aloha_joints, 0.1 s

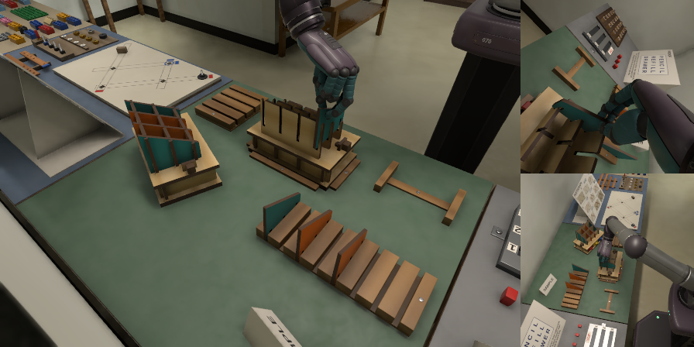R joints 6 62 -52 75 -105 -98 18, 542 -193 944, 21 5 -98, -4 100 4, 1, tips 15 39 124, 23 55 126, 6 54 125, -10 43 56, -22 42 51. Torso joints 713. Base. Camera 1015 41 1277, -55 -47 -69, -63 78 -2
[0.108, 1.088, -0.899, 1.311, -1.834, -1.713, 0.309, 0.01, 0.015, 0.039, 0.124, 0.023, 0.055, 0.126, 0.006, 0.054, 0.125, -0.010, 0.043, 0.056, -0.022, 0.042, 0.051, 0.713, 0.000, 0.000, 0.000]

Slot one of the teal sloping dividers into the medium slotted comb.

[0.111, 1.100, -0.894, 1.311, -1.829, -1.705, 0.302, 0.00, 0.017, 0.058, 0.116, 0.021, 0.044, 0.121, 0.005, 0.045, 0.121, -0.010, 0.042, 0.056, -0.021, 0.042, 0.051, 0.713, 0.000, 0.000, 0.000]
